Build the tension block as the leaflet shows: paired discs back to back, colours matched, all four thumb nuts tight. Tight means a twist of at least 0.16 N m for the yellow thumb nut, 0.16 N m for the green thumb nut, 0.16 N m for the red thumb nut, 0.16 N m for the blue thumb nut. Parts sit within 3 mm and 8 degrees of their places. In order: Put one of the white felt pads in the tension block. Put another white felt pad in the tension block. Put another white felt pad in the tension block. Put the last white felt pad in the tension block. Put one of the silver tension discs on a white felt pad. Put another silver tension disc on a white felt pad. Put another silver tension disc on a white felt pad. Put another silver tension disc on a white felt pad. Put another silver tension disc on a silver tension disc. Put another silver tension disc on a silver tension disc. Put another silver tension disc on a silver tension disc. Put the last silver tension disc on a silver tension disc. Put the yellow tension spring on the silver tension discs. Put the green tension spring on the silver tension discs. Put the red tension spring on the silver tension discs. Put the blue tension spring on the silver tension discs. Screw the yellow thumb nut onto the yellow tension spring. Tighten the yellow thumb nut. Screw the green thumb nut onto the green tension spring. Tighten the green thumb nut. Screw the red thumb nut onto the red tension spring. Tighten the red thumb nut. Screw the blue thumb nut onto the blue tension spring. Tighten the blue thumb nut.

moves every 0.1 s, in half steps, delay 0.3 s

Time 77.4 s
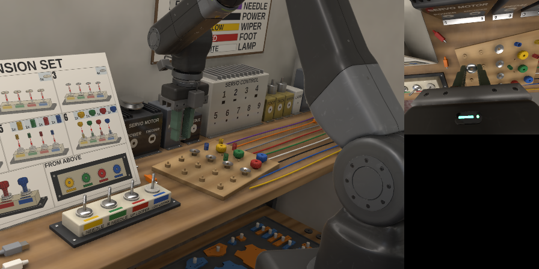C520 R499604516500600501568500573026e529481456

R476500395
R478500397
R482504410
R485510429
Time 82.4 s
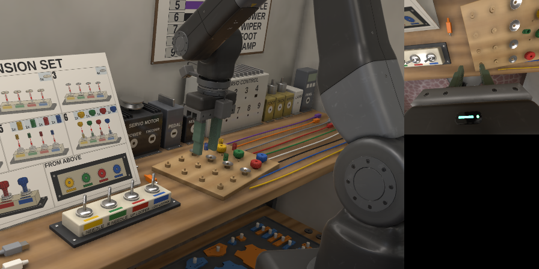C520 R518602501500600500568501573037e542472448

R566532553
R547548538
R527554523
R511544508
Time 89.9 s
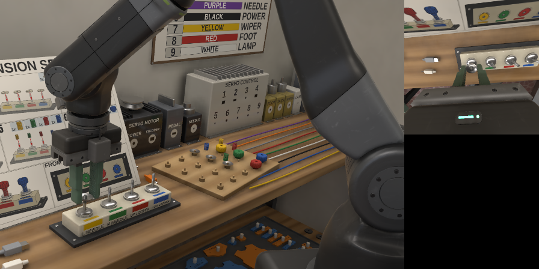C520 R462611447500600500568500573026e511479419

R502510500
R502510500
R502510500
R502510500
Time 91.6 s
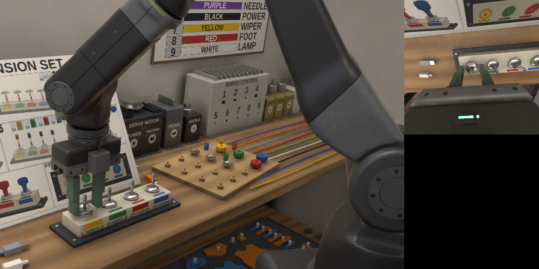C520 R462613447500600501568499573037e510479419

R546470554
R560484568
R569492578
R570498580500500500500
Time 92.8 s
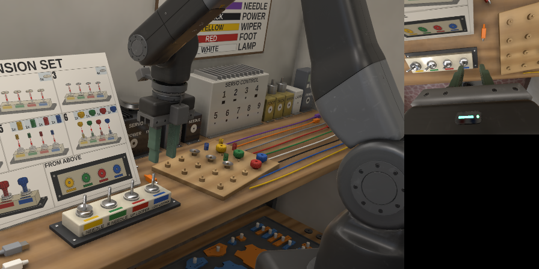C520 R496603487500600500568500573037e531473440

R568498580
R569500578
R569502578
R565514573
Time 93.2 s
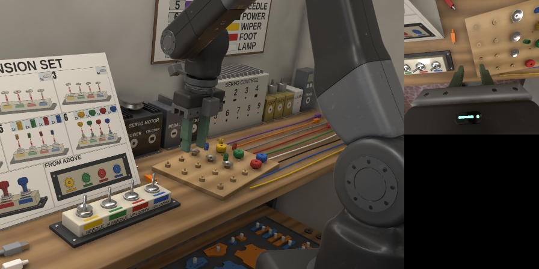C520 R511602505500600500568500573037e538474450

R559528564
R541544545
R524552526
R510544512
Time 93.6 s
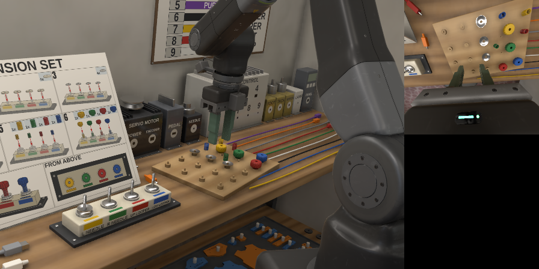C520 R527606523500600500568500573037e542479462

R504530503
R500514498
R500504498
hold
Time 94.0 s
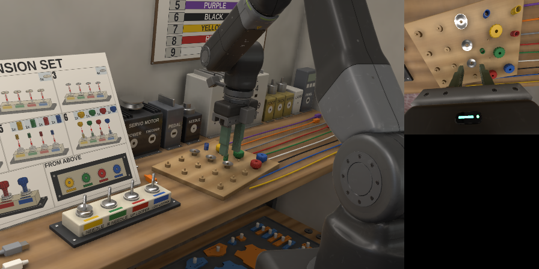C520 R531615527500600500568500573037e541485469

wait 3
R500498498
hold
hold
R500500498
R498504498
R498508498
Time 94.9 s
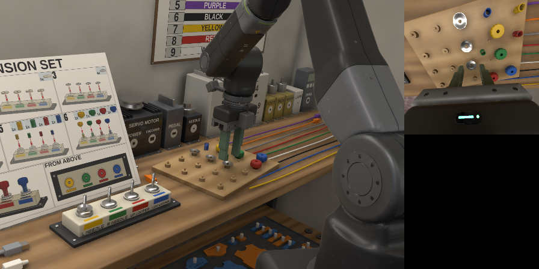C520 R531616527500600500568500573037e541485469

R500510498
R502510498
R502510498
R500510498
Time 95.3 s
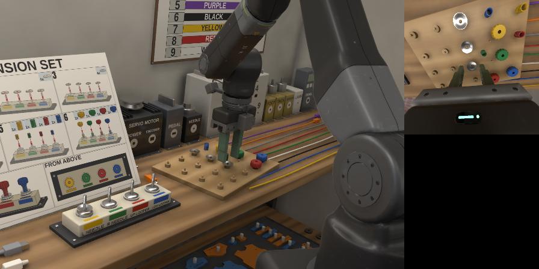C520 R530618527500600500568500573037e540486470

R500510498
R500506498
hold
R500498498500500500477
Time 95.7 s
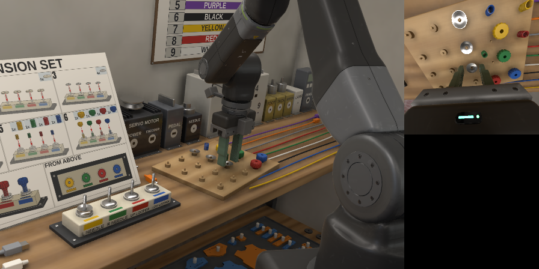C520 R530621527500600500568500573037e540488472

hold
hold
hold
hold
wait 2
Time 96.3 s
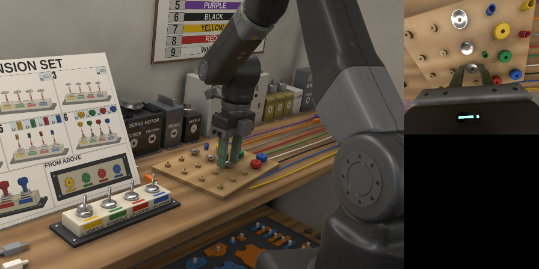C520 R530621527500600500568500573027e540488472

hold
R502486498
R500468498
R495446493
R489432482
R473436463
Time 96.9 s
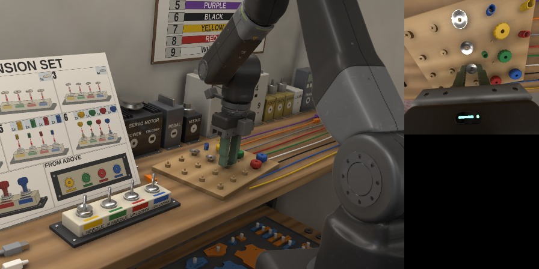C520 R530618527500600500568500573026e541486470

R456450446
R442472430
R434488421
R432496416
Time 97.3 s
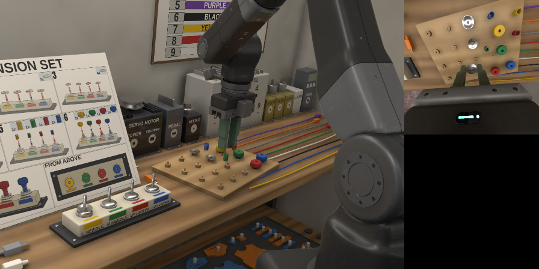C520 R526606521500600501568499573026e541478459

R432498416
R432500416
R432500416
R432498416
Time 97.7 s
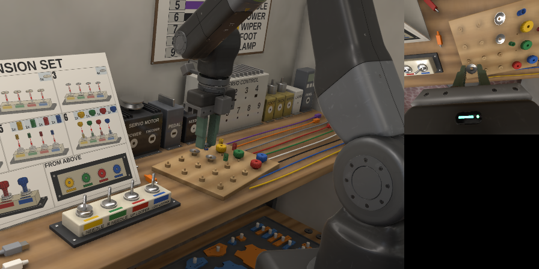C520 R511603504501600501568499573026e535474447

R432498416
R432498416
R432500416
R432500418
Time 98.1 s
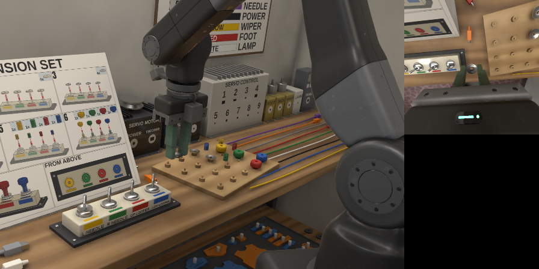C520 R495603486501600501568499573026e529473437

R434502421
R442504430
R454508444
R473514463
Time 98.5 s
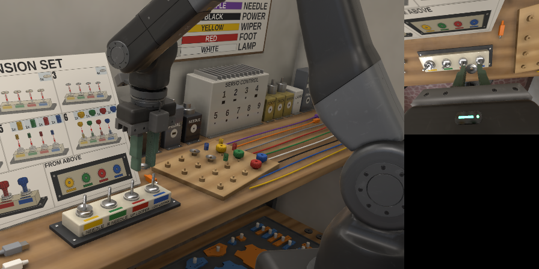C520 R478604466501600501568499573026e522473427

R487518482
R495510493
R500502498
hold
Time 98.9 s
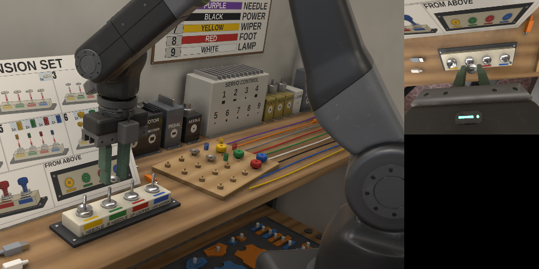C520 R471606457500600501568499573026e517475424

hold
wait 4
R504500503
hold
R502498500
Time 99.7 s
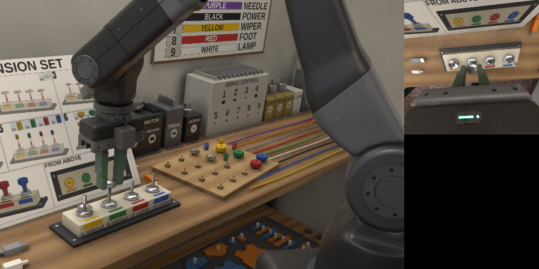C520 R470607457500600500568500573026e517475424

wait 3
R502500498
R502504498
R500508498
R500510500
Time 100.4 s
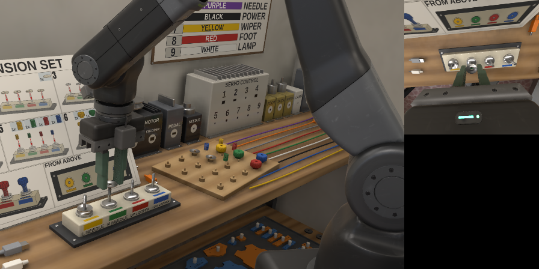C520 R471607457500600500568500573026e517475424

R502510500
R502510500
R502510498
R502510498
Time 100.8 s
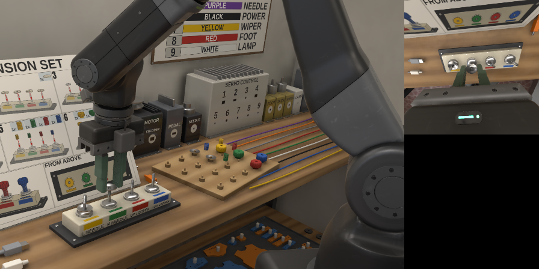C520 R470610457500600500568500573026e515477424

R502510500
R502510500
R502510500
R502510498
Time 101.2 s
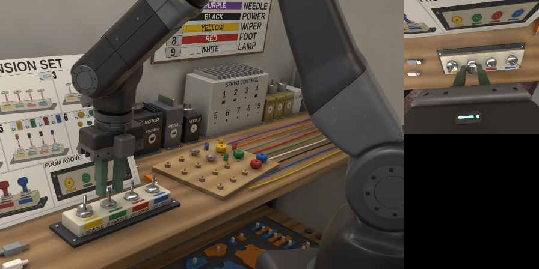C520 R470612457500600500568500573026e514478425

R502510498
R502508500500500500511
R502504500
hold
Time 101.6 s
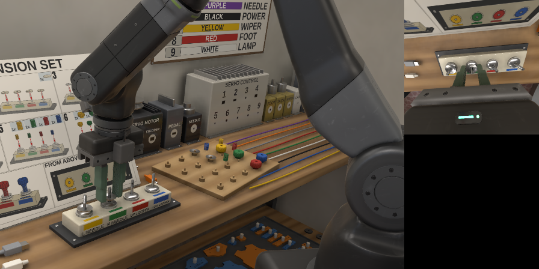C520 R470615457500600500568500573026e512479425

hold
hold
hold
hold
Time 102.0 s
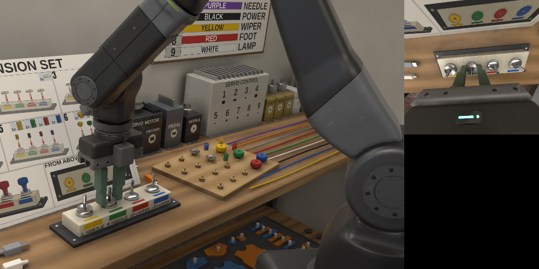C520 R471615457500600500568500573037e511479425

hold
R502486500
R502470500
R505456505
R510450512
R525456534
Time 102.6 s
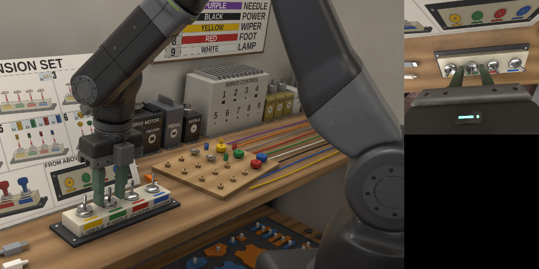C520 R470613457500600500568500573037e513478425

R538468557
R549482575
R555494584500498500500
R557498588
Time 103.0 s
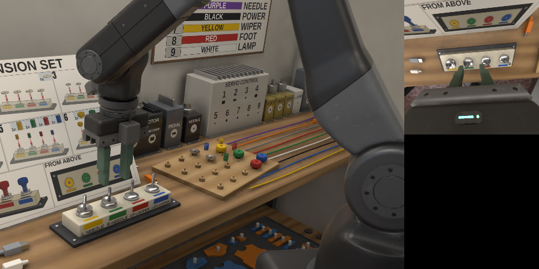C520 R475603464500600500568500573037e521473427

R557498588500498500500
R557498588
R559500586
R559500586502498500500
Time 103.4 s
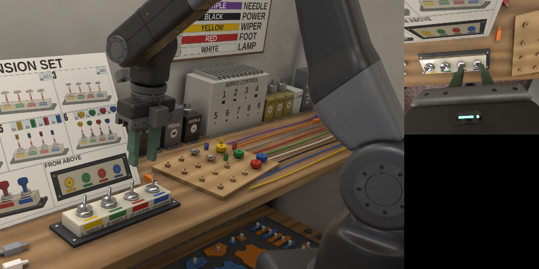C520 R487602483500600500567501574037e527474437

R557498586
R557498588
R557498588500498498500
R557498586
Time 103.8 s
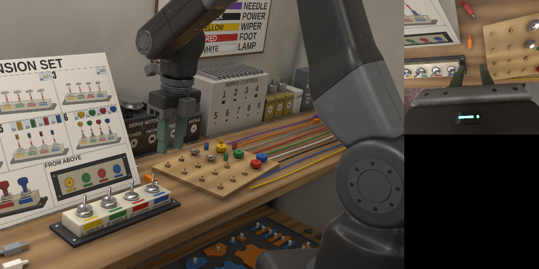C520 R500603503499600500566501575037e531476448

R557502584
R552514579502498500500
R546530568
R533544548
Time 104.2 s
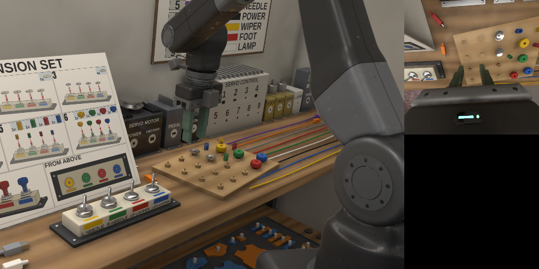C520 R511603520500600499566501576037e536480459

R520552527
R508544511502498500500
R502528502
R500512498
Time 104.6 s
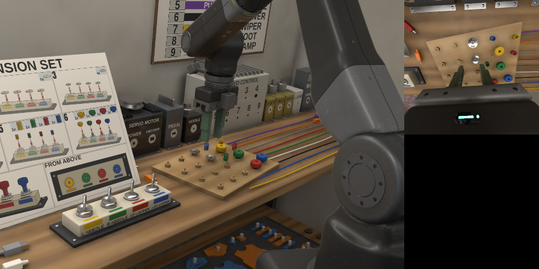C520 R520610533500600499565501576037e537488470

R500502498
hold
hold
hold
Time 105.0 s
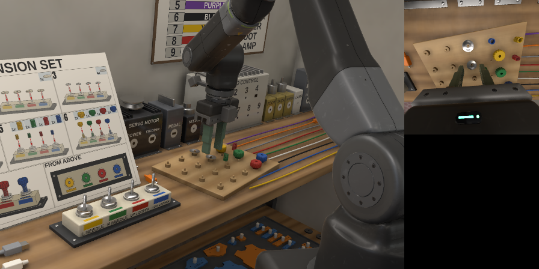C520 R520616534500600500564500577037e536490472

hold
hold
hold
R501498496
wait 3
R502502498
R502506498
R500508498
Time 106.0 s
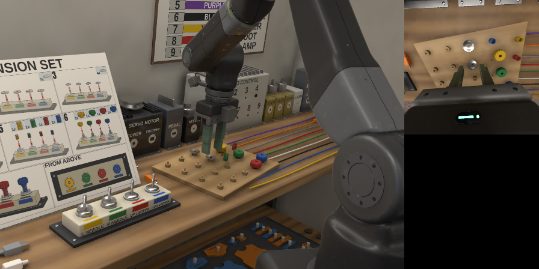C520 R520616534500600500564500577037e536490472

R500508498
R500510498
R502510498
R502510498
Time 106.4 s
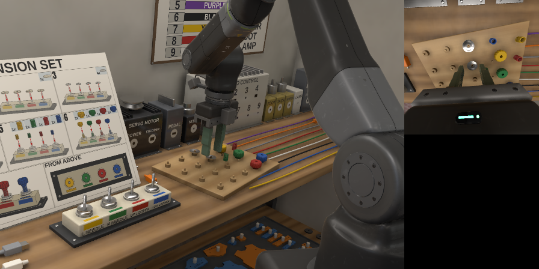C520 R520618534500600500564500577037e536491473

R502510500
R500508500
R500502498
hold
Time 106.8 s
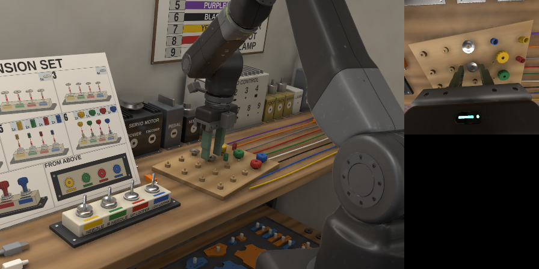C520 R520620534500600500564500577037e535492474

hold
R502498498500500500477
hold
hold
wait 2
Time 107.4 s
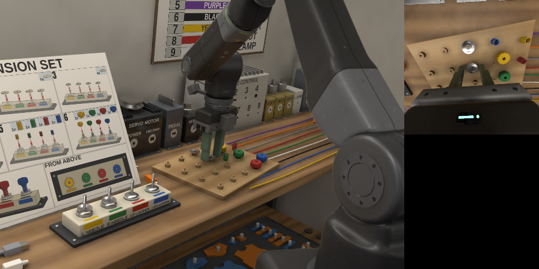C520 R520621534500600500564500577031e535492474

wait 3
R500486500
R500468498
R497446491
R491434480
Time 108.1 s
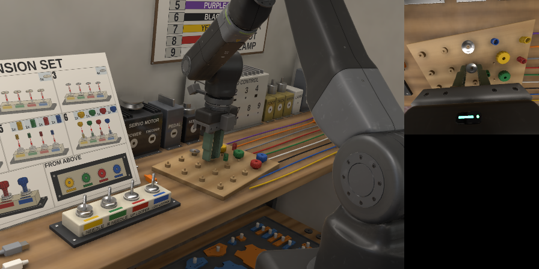C520 R520620534500600500564500577026e535492474

R480436460
R467450442
R455470424500502500500
R449488413
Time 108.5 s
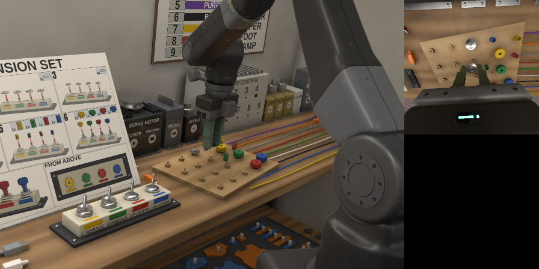C520 R518609531500600501564500577026e537484465

R448496409500502500500
R448498407
R448500407498502500500
R448500407
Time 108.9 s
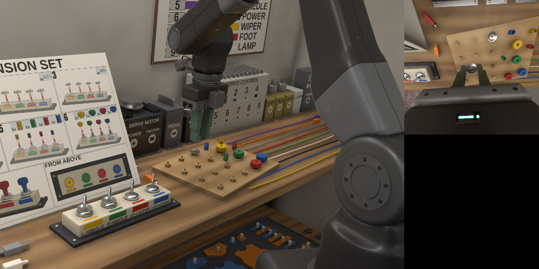C520 R508604514500600501565499576026e533477453

R448498407498502502500
R448498407500502502500
R448500409
R449502411500502500500
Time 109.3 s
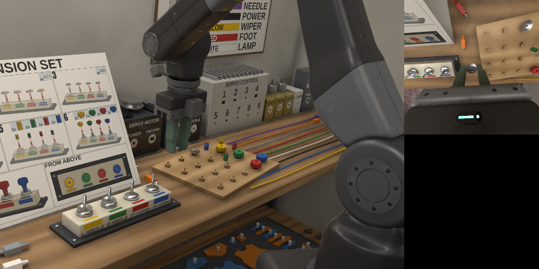C520 R496604493501600500566499575026e529474441

R458504422
R465508438498502502500
R478514462498502502500
R491516480
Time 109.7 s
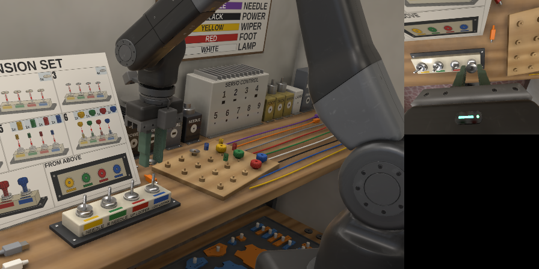C520 R484604474501600501567499574026e524473431

R499510494
hold
hold
R502498498
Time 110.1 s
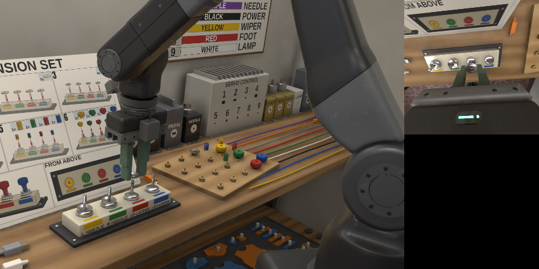C520 R480607466500600500568500573026e521474429

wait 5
R502500500
hold
hold
hold
hold
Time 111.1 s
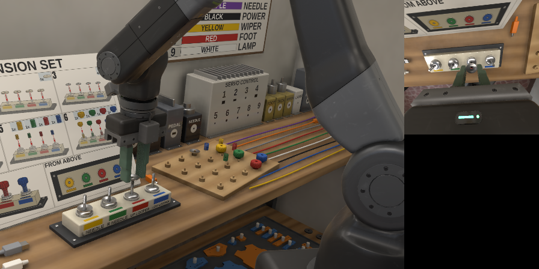C520 R480607466500600500568500573026e521474429

hold
R504502499
R504506499
R502508500
R502510500
R502510500
R502510498
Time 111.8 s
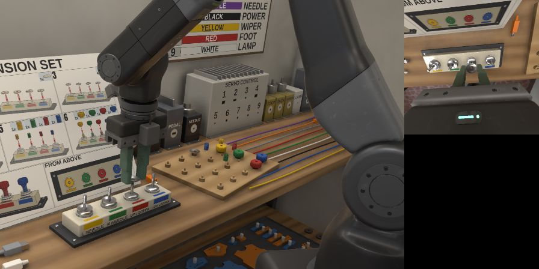C520 R480609466500600500568500573026e520475430

R502510498
R502510500
R502510500
R502510500
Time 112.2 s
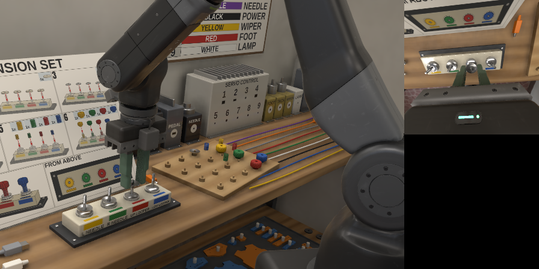C520 R480611466500600500568500573026e518476430

R502510498
R502510498
R502510500500500500511
R502506500
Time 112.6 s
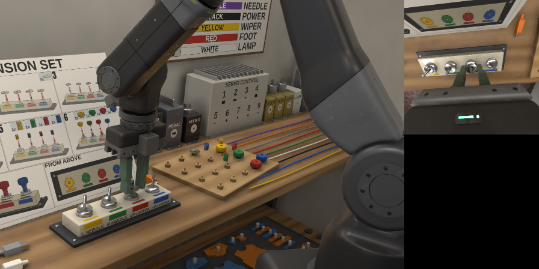C520 R480614466500600500568500573026e517477431

hold
hold
hold
hold
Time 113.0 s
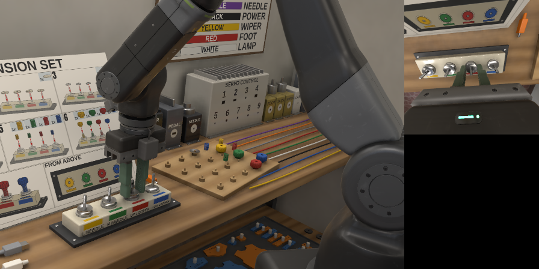C520 R480615466500600500568500573028e516478432

hold
hold
R500486498
R502470500
